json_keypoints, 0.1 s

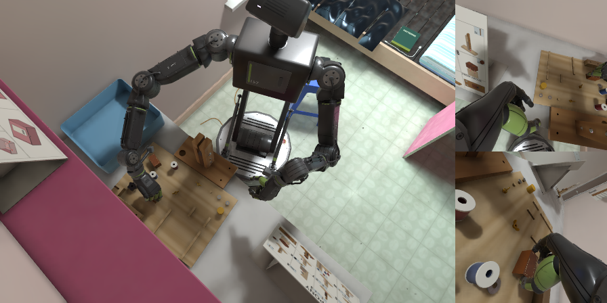R 617 -335 45, 33 -10 -94, 30 95 0, 33, tips 15 13 124, 14 78 125, 6 44 70, -10 40 62, -21 40 56. L 479 61 186, -26 -64 -72, -89 -13 43, 15, tips 15 -25 124, 15 -68 125, 7 -43 74, -10 -40 66, -21 -39 59. Base. Camera 772 49 1261, -34 -10 -93, -31 95 1
{"right": {"points": [578.2, -322.2, 157.6, 609.6, -360.0, 44.9, 625.3, -309.4, 44.8], "thumb": [15.1, 13.2, 124.3], "index": [14.3, 78.5, 125.3], "middle": [6.0, 43.9, 69.9], "ring": [-9.7, 40.1, 61.6], "little": [-20.9, 39.7, 55.6]}, "left": {"points": [509.3, 138.2, 272.4, 462.9, 58.9, 193.4, 494.1, 63.4, 178.2], "thumb": [15.1, -25.5, 124.4], "index": [14.9, -67.7, 125.3], "middle": [6.7, -43.1, 73.8], "ring": [-10.3, -40.2, 66.1], "little": [-21.2, -39.3, 59.3]}, "base": [0.0, 0.0, 0.000]}

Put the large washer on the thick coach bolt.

{"right": {"points": [589.3, -304.4, 158.0, 622.8, -335.2, 45.3, 634.2, -298.5, 45.2], "thumb": [16.1, 32.2, 121.3], "index": [16.1, 60.2, 122.3], "middle": [6.0, 43.9, 66.9], "ring": [-9.7, 40.1, 58.6], "little": [-20.9, 39.7, 53.6]}, "left": {"points": [509.4, 138.5, 272.3, 463.1, 59.1, 193.2, 493.9, 63.6, 178.3], "thumb": [15.2, -25.4, 124.2], "index": [14.9, -67.3, 125.4], "middle": [6.6, -43.1, 73.6], "ring": [-10.3, -40.2, 66.2], "little": [-21.6, -39.4, 58.5]}, "base": [-0.2, 0.0, 0.000]}
